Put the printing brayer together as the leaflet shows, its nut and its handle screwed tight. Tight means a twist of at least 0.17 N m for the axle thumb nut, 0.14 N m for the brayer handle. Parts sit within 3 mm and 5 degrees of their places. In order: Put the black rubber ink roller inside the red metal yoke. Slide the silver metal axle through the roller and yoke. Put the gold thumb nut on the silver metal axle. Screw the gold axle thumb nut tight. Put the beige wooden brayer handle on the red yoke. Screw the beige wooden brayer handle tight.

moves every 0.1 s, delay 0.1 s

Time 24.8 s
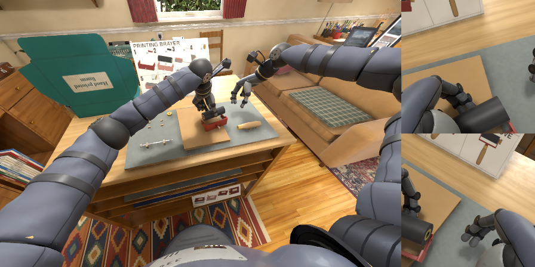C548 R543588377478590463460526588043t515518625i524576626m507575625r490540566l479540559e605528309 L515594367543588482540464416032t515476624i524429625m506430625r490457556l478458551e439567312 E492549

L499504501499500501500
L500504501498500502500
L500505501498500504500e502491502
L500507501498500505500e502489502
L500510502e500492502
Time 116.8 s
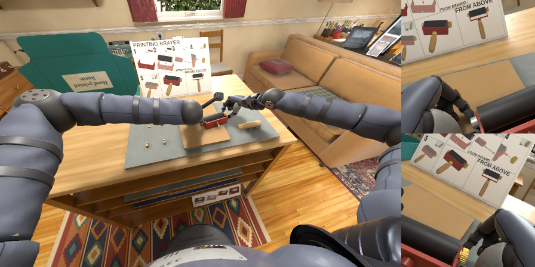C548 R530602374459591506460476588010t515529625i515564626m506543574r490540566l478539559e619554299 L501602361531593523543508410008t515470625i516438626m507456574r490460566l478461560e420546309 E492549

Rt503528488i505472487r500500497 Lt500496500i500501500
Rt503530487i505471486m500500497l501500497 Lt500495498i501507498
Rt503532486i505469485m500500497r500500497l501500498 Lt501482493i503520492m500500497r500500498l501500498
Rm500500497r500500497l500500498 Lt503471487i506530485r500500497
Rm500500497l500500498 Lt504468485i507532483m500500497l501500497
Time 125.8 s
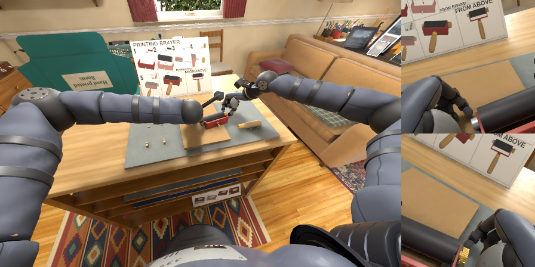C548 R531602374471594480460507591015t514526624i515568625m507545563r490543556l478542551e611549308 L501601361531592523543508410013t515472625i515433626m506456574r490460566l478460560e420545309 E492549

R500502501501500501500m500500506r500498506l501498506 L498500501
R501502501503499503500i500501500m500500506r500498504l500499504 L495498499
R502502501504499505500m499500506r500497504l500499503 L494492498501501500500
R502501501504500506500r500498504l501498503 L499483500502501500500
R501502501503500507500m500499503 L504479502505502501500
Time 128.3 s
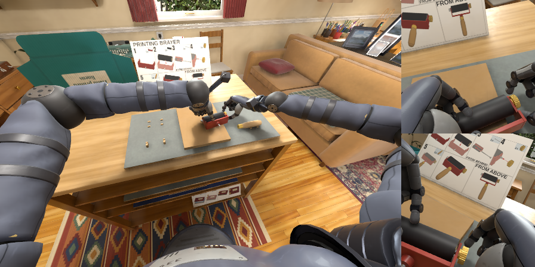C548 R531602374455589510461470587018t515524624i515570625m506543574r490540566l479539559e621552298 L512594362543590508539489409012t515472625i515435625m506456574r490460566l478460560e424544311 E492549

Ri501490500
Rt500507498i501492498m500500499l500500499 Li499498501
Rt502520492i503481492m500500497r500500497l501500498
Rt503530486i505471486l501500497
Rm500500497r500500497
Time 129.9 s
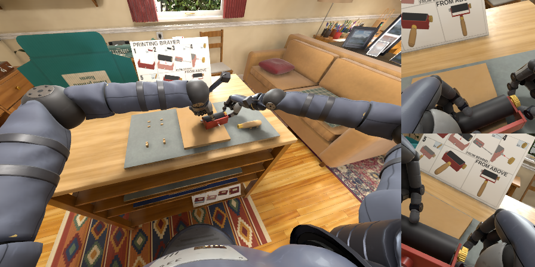C548 R531601374460592505461478589008t516531624i515563625m507544564r490541557l479540552e619550300 L512594362543590508539489409013t515472625i515433626m506456575r490460566l478460560e424544311 E492549

R499501506479500491500r500501499l500501499e482484517
R499502506479500490500e479487519
R499502505479500490500e477490519
R499503505479500490500t504533485i505472487r500501500e474489519
R499503505481500491500
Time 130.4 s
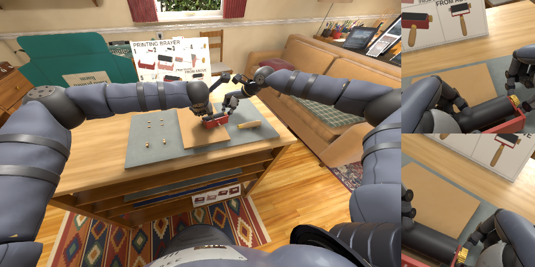C548 R531602375476592469460520590008t515530624i516562624m507545563r490542556l478542551e606545312 L512594362543590508539489409012t515472624i515434625m506456575r490460566l478460560e424545311 E492549

R499502503488500495500 Lt499501500
R500502502
Lt499501500
hold
R500502501501499500500
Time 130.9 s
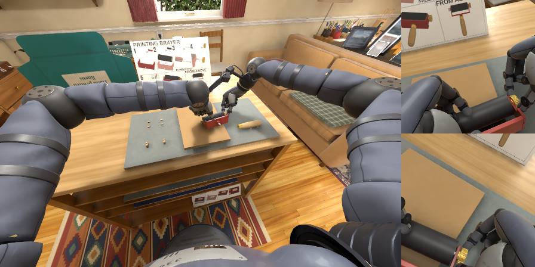C548 R531602375483586453463539584008t514530624i516562624m507545563r490543556l478542551e598543317 L512594362543590507539489409012t515472624i515434625m506456575r490460566l478460560e424544311 E492549

R501502500508499503500
R501501499513500506500t504525491i503480492 L500505501
R501501499509500504500t501507498i501494498 Lt498501500
Rt500499500i500501500 Lt499501500
Rt499497500i500501500 Lt500500501
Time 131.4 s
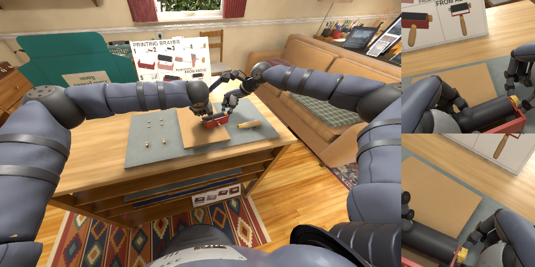C548 R531601375478591465461525589009t515530624i517563624m507545563r490543556l478542551e604544313 L512594362543590508539489409013t515473624i515434625m506456575r490460566l478460560e424544311 E492549

Rt499497500i500502500 Lt501499500
Rt500495500i500504500m500500501 Li500498501
Rt500495500i499507501m500499505r500498504l500499501
Rm500498507r500499504l501498505
R501502503502500503500t501499500i499502500m500499507r500498507l501497505
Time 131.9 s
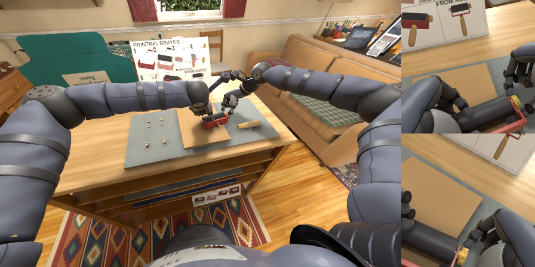C548 R531601375478591465461525589017t514524624i516569625m507544564r490542557l478542551e605544313 L512594362543590508539489409012t515472624i515434626m506456575r490460566l478460560e424544311 E492549

R503503501511501513500m500500506l501499506
R505504499519501523500r500499505
R506504497524500526500r500500502l500500503 Li499497500
R505503498523500524500m500501501r500500502
R502503500514500514500l500500501
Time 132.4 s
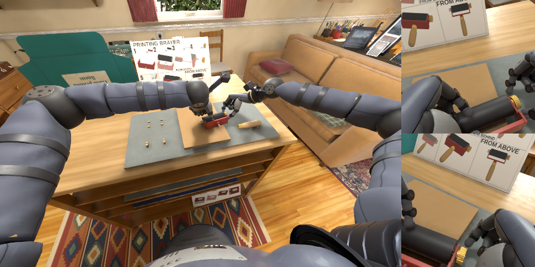C548 R531602375453588488459491591019t515523624i515571625m507543573r490540565l479539558e617552302 L512594362543590508539489409012t515472624i515434626m506456575r490460566l478460560e424544311 E492549

Li499498500
R499502502m500500501
hold
hold
R501502502500500499500i500501500e503492497
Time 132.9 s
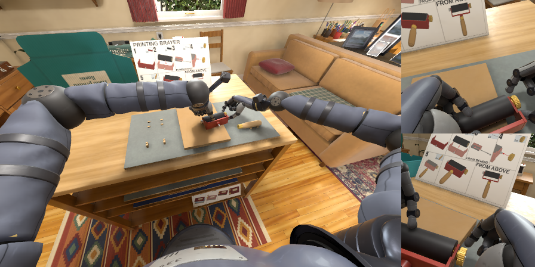C548 R532602374443582498461475588019t515523624i515571625m507544574r490540566l478539559e621557297 L512594362543590508539489409012t515472624i515434625m506456575r490460566l478460560e424544311 E492549

R500502501503502494500t500502500i500499500e503481498
R498501500506504489500t500508499i500494499m500500498r500500498l500500499
R497500498507504487500t500502500i500499500m499500500r499500500l501500500
R498500500505503490500t501510498i501491499m500500498r500500499l501500499
R500500503501501495500t500502501i500503501m500500501r500500501l500500501 Li499498501
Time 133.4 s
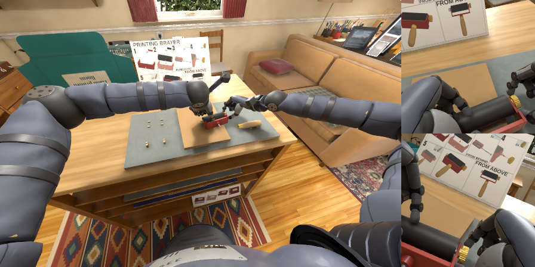C548 R531602373456590508461473588014t515527624i515569625m506544573r490540565l479539559e620549299 L512594362543590508539489409012t515472624i515434625m506456575r490460566l478460560e424544311 E492549

Rl500500501
Rt500506498i500493498l500500501
R500502502t502519493i503479493m500500497r500500497l500500498
Rt503529487i505469488l501500497 Li500498501
Rt503528488m500500497
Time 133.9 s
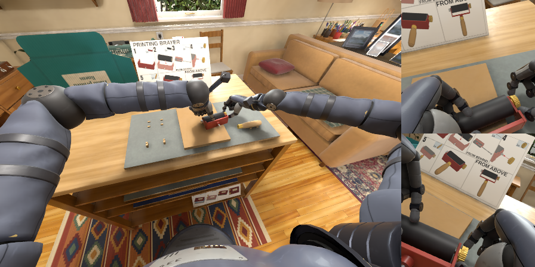C548 R531602374459591508461474588008t516532623i516565624m507544572r490540564l478539558e620549299 L512594362543590508539489409012t515472624i515434626m506456575r490460566l478460560e424544311 E492549

R500502503495501498500t503529487i505471488m500500497r500500497l501501497e499490500
R500503505487501494500m500500497
R499503506482500492500t503528488m500500497r500500497l500500498 Li499498500
R498503506480499491500m500500497r500500497l500500498
R498504505480499491500
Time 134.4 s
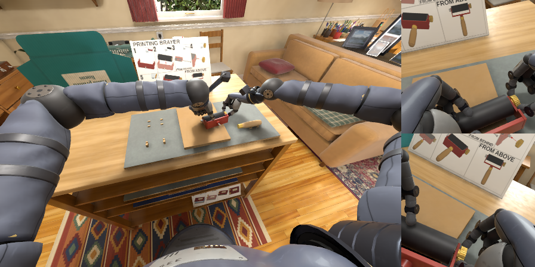C548 R532601374466594490460495592006t516533623i519564625m507544568r490540560l479540554e615544304 L512593362543590508539489409012t515472624i515434626m506456575r490460566l478460560e424544311 E492549

R498504504481500491500m500500497r500501497l500501498 Lt500501500
R498505504481500491500
R498506504480500491500
R499508502484499493500t503526489i501477490m500501498r500501499l500501499 Li500498499
Rt503519493i500483494m500501499r500502499
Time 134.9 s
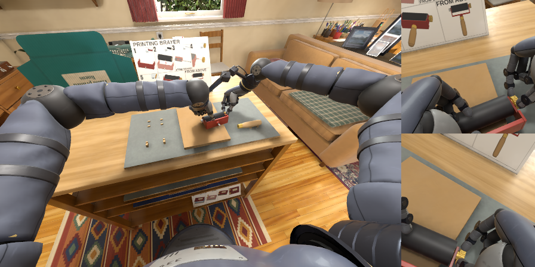C548 R531599375480589459463532587002t516535623i519560624m507544564r490541557l478541552e602540314 L512594362543590508539489409013t515473624i515434626m506456575r490460566l478460560e424544311 E492549

Rt502513495i498488496m500501500r499502500
Rt501508497i496494498m500500502r500500501l501499501 Li499497501
Rt501503499i497500500m500499503r500499503l501499502
Rt502502500i499502501m500499504r500499503l501499503
R501509501m500500504r500499503l500499503
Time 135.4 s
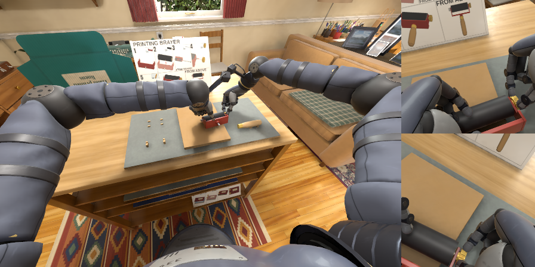C548 R531599375481588456462535586005t516533623i516562624m507544566r490542559l479541553e600540316 L512594362543590508539489409013t515473624i515434625m506456575r490460566l478460560e424544311 E492549

Rm500500503r500500503 Li499497501
Rt501503499m500500502r500500502l500500502
R501508500505500501500i500499500m500500502
R502507500513500505500t500503499
R502505499512501505500t500502500i500498500m499500500
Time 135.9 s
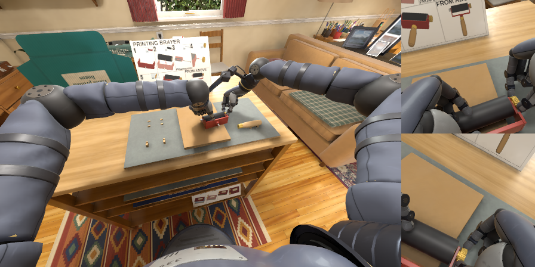C548 R531600375480590461461530587007t517532623i516565625m507544570r490541562l478540556e601541315 L512593362543590508539489409013t515473624i515433625m506456575r490460566l478460560e425544311 E492549

Rt499500500i500499500m500500499l500500499
R500506502501500501500t499498501i500501500
Rt499497500i500502499 Li499500500
Rt499497500
Ri500502500
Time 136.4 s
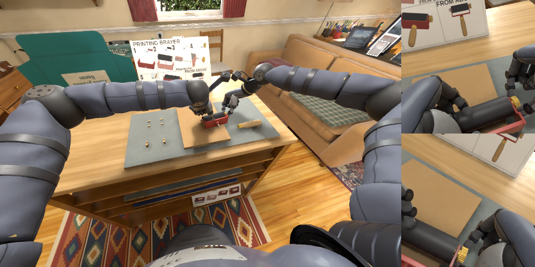C548 R531601374476592468461521589011t517529624i516567625m507544569r490541562l478540555e606542312 L512593362543590508539489409013t515473624i515433625m506456575r490460566l478460560e424544311 E492549

Ri500500501
Rt499497500i500500501m500500501r500500501l500500501 Li500500501
R501503501506502507500t499496501i500501500m500500502r500500502l501499502
R504504499515505518500l501499503e535509470
R506504497521504524500m500500502r500500502
R505503496524500524500t499499500m499500502l500500502 Li499499500
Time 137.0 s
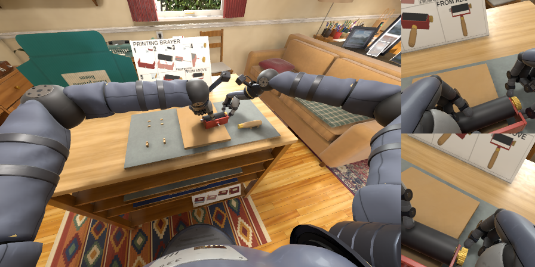C548 R532602374464591479462507592017t516525624i516569625m507544571r490541564l479539557e613544306 L512594362543590508539489409013t515473624i515434626m506456575r490460566l478460560e425544310 E492549

R503503499518499517500m499500502r500499501
R501503502508500507500i499501500m500500502r500499501
Rm500500502r500499501 Li500499499
hold
hold
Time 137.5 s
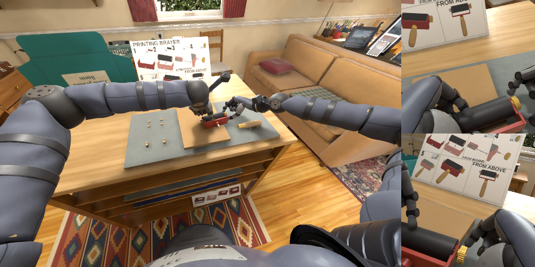C548 R532602373443582501465475590018t515524624i515571625m506543573r490540566l479539559e621552297 L512594362543590508539489409013t515473624i515435626m506456575r490460566l478460560e424544311 E492549

R508500504t500496500i500503500 L500497501
R514499507 L500491501500503500500
R518500505499501500500t500496500i500503500 L502490502500510499500
R521499501497502499500 L503493502501517499500i500500501
R531497490493504495500 L503498502501524498500e483500495
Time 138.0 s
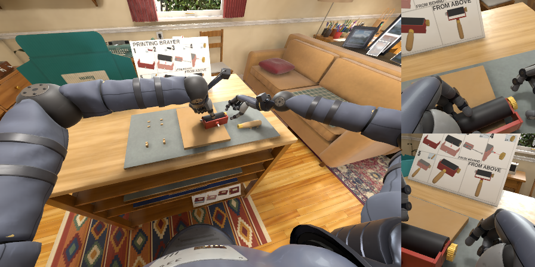C548 R536601375443582501465475590023t515520624i515574625m506543574r490540566l479539559e623553295 L512591361544590505533489406013t515473624i515434625m506456575r490460566l478460560e423543310 E492549

R540495480488506492500 L504501502501530498500i500501500
R545494475486508492500 L504501502502531498500
R543495475487508492500 L505501502502531497500
R527498485492504495500 L505502503502532497500
R509501496496501498500 L505502503502532498500
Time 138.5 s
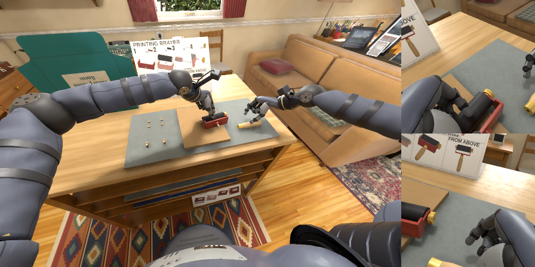C548 R558598364453588491475497597025t515519624i515574625m506543574r490540566l479539559e631550281 L515590361543589483481491402013t515473624i515434625m506456575r490460566l478460560e417548309 E492549

L505502504502532498500
L505502503502532498500
L507502502502531498500
L507501501503531498500
L507502502503532498500
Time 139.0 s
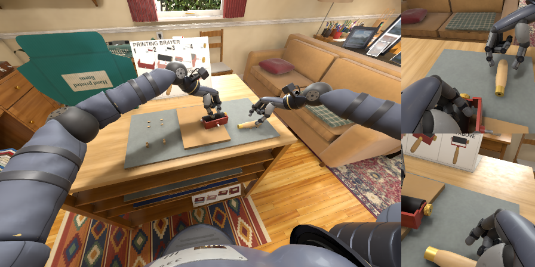C548 R560598362454588488476500597025t515519624i515574625m506543574r490540566l479539559e632550279 L518590361531588463429496430013t515473624i515434625m506456575r490460566l478460560e426558311 E492549

L506502503502530498500e539494505
R500502502 L504502503501518499500e523491502
L501501503501506500500e504494501
hold
hold
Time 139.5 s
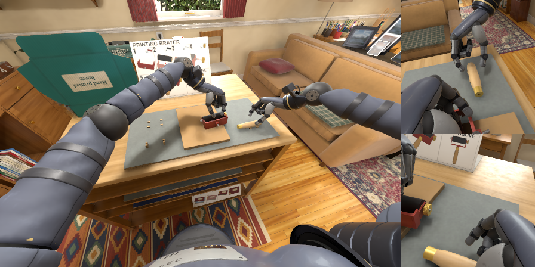C548 R560598362454588488476500597025t515519624i515574625m506543574r490540566l479539559e631550279 L519590360517588456407500464013t515473624i515434625m506456575r490460566l478460560e442558313 E492549

hold
hold
L500503503
L500503504
L500502504
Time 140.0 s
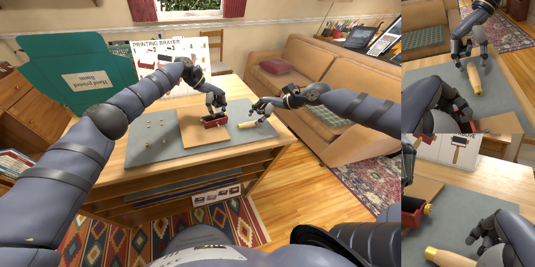C548 R560598362454588488476500597025t515519624i515574625m506543574r490540566l479539559e631550279 L519590360517589457407500464013t515473624i515434625m506456575r490460566l478460560e442558313 E492549

hold
hold
Li500499500
Lt500507501i499489500m499499504r500500501
Lt498527501i499468498m498490521r499501512l501502505
Lt498545495i500450489m497456539r497477541l499494530
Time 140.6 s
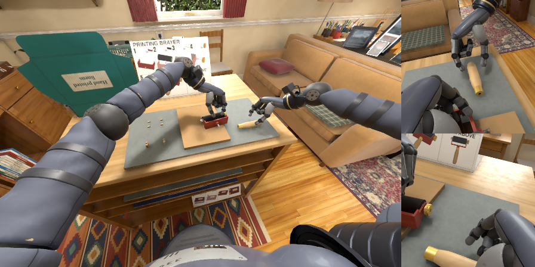C548 R560598362454588488476500597025t515519624i515574625m506543574r490540566l479539559e631550280 L520590361517589457407500464016t515474625i515432625m506456576r490460566l478460560e443558313 E492549

Lt500550485i505452484m495424530r496435546l494460545
Lt499537483i507472487m497426510r497413523l488422524
Lt501520485i505485490m502455493r500439501l492425496
Lm503483493r502474492l496456482
Lt501503496i501496497r501489494l502486489
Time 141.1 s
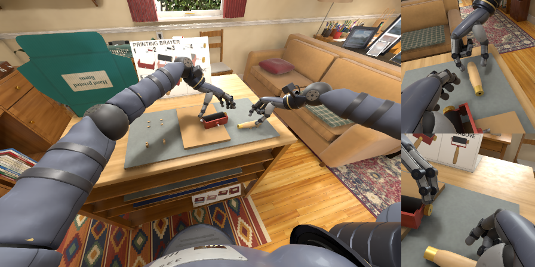C548 R560598362454588488476500597025t515519624i515574625m506543574r490540566l479539559e631550279 L520590361517589457407500464096t514533610i520375610m502374611r486380611l469392599e443558313 E492549

R500503501 L500504503l501494494
R499512501 L500518503l501496495e491501499
R498522500 L500531503e490504498
R499522501 L499531503e491505499
R500516501 L500523503e493504499
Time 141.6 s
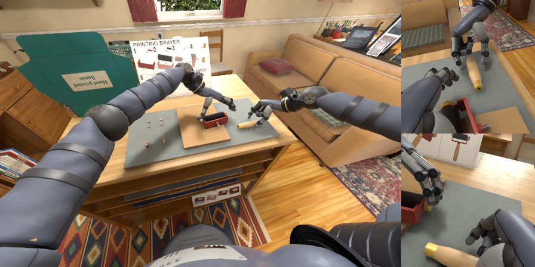C548 R560602362454588488476501597025t515519624i515574625m506543574r490540566l479539559e631551280 L519597361516589457407500464096t515536606i521371607m504370608r488370605l469375584e442559313 E492549

R500509501 L500512503
hold
hold
Rt500505500i500496500 Lt500496504i500504504m500504504r500504504l501504504
Rt500506500i500490500 Lt500489510i500512510m500512510r500512510l503510511
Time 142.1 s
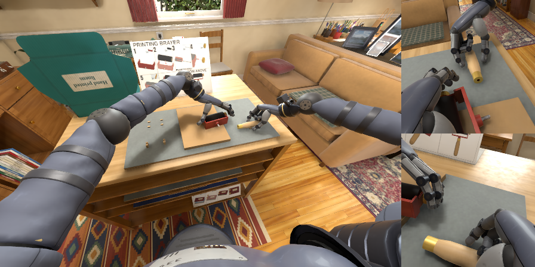C548 R560607362454588488476500597025t515519624i515574625m506543574r490540566l479539559e631551280 L519602361517589457407500464096t515536606i521371607m504370608r488370605l469375583e443561313 E492549

Lt501494507m500512510r500513510l502509510
Rt500504500i500495500 L501502502t500503497i500513509m500513509r500513509l501508508
Rt500504500i500501500 Li500512508m500513508r500501500l500511509
Rt500504500i500501500 Li500512507m500512506l500511508
Rt500504499i501493499 Lt500499500i500506503m500501500r500502501l500506504
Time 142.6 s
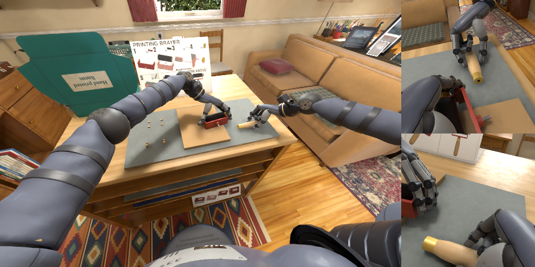C548 R560607362454588488476500597014t515527624i515568626m506543574r490540566l479539559e631551280 L520602361517589457407500464096t515536607i521388621m504389623r487380614l471390598e442561313 E492549

Rt501513496i502483495m500500497r500501498l500500498 Lt500489508i499504501m500498498r500502501l501501500
Rt502522492i504474491r500500497l501500497 Lt501479513i499509502m500502499r500503501l501498498
Rt502521493i503477492m500500497 Lt501483511m500503500r500503501
Rm500500497r500500497l501501497 Lt499491504m500504501l501502502
Ri503479493m500500497r500500497 Lt499494501i499510504m500506503l501507505
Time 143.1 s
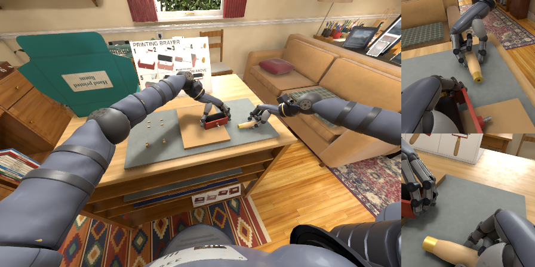C548 R560607362454588488476500597011t515528624i515565625m506543571r490540563l479539557e631551280 L520602361516589457407500464096t515521618i521393623m504392622r488383615l471392599e443561313 E492549

Rt502519494i504480493m500500497l500500498 Lt499495502i499510504r500503501l501508505
Rt501517495i503481494m500500497r500500497l500500498 Lt500494502i499512504r500504502
Rt501516495i503482494m500500497l500500498 Lt500493503i499516505m499504502
Rt501515496i502483495m500500497r500501497l500501498 Li499517505r500503502l502501501
Rm500500497l500501498 Lt499493503i499518505m499504501r500504502
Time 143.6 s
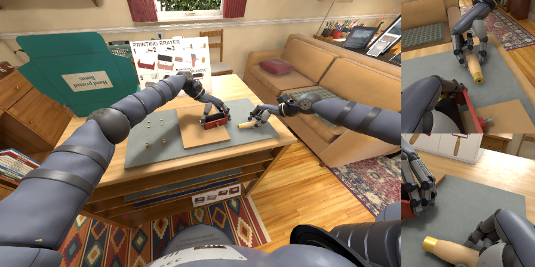C548 R560607362454588488476500597011t515528624i515565625m506544566r491540559l479540553e631551280 L520602361517589457407501464096t515520618i522392623m505396625r487386616l471399604e442561313 E492549

Rt501514496i502484495 Lt498492502i498521505r500504502l502500500
R499502500m500501498r499501499l500501499
Rt501513497i502485496 Lt498489503i498522505r500505502l502500500
Rt502513496m500501499r499501499
Rr500501499 Lt498488504i499521505m500504501r501506503
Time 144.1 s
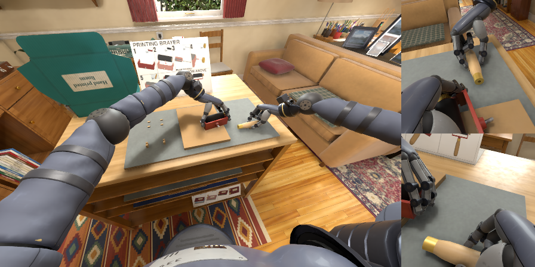C548 R560607362454588488476500597012t515528624i515566625m506545563r490542557l478542551e631551280 L520602361518589457407501464096t515520618i521394624m504397626r487387617l471399604e442561313 E492549

hold
Rt501512497i502485496r500501499 L498505501499494501500t498486504i499524505m499505501r501508503
L496505500499482501500t498485504i498526506r500509503
Rt501513496 L494505498500474501500
L493505498500472500500t497483504m499505501r500509503l502500500e452484493
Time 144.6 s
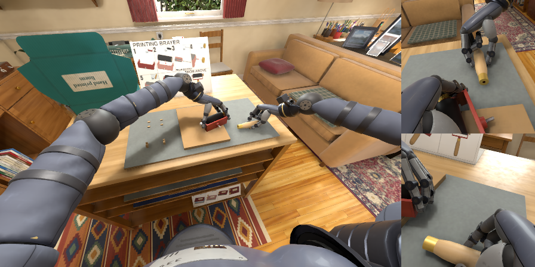C548 R559607362454588488476500597012t515529624i515566626m506545563r490543556l478542551e631551280 L519602360524589460414500449096t516521619i522393624m505398626r488388618l471399604e435561312 E492549

R500498501 L493505498499472500500e460474492
R500492501t502512497i503484495 L494505497499471500500
R499488502 L492505497499472501500t498482504m498506500r501510503
R495488503e501494495 L489505498499473500500
R491491505500498499500t501516496 L492505497498475500500e495465495
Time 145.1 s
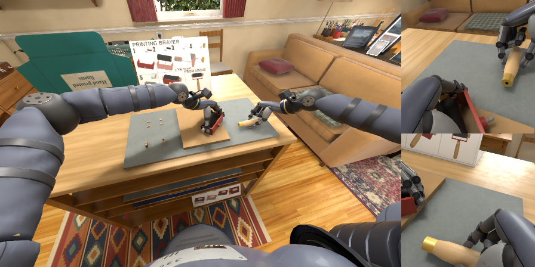C548 R559602362454588488476500597013t515527624i516565625m506545563r490543556l478542551e631551280 L518601359540589478450501414096t516521619i522393624m505399626r488388618l472399604e419548310 E492549

R486496508500496499500t501517495i502484495 L494506497498475500500e495482496
R479499510500494499500t501518495i502483495 L495506497499473500500i498527505m498505501r501511504
R474500511500493499500 L494505497498472501500
R473501511500493499500t502517495 L494505497498471500500t496482504i498528505m498506501
R476502507500494499500t502515496i503484495 L495505496499471500500i498527505r501513504e512502504
